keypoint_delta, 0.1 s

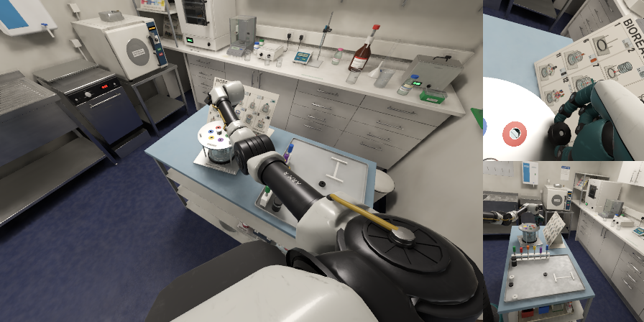R -80 504 694, 0 100 -1, -35 1 94, 10, tips 6 30 124, 22 66 126, 6 44 69, -10 42 62, -22 41 56. Base. Head -25 50. Camera 688, 0 77 64, 100 0 0

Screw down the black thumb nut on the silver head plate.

R500500500497500509504500490t512510497i494490497m500500499r500500500l501500499 B500500500 E501500
